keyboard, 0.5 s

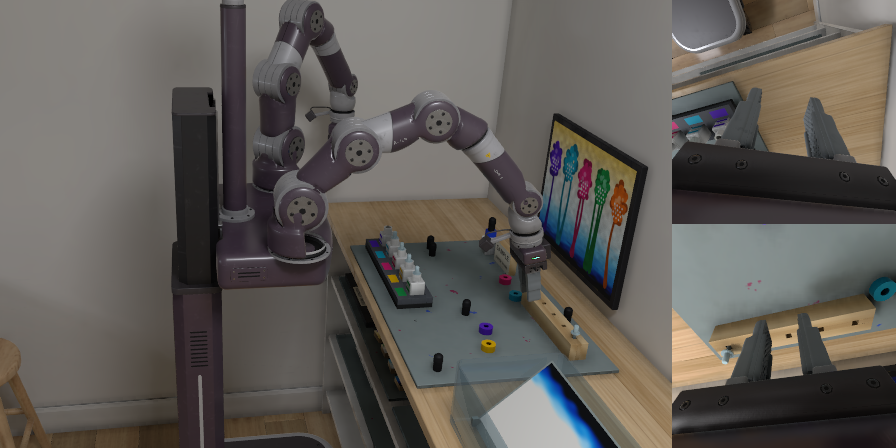R 462 788 1496, 21 98 3, -14 -1 99, 30. L 40 694 2037, 0 100 0, 28 0 96, 46. Base. Camera 898, 2 40 92, 100 -4 0

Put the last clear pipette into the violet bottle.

R> d68 f7 s79 l1
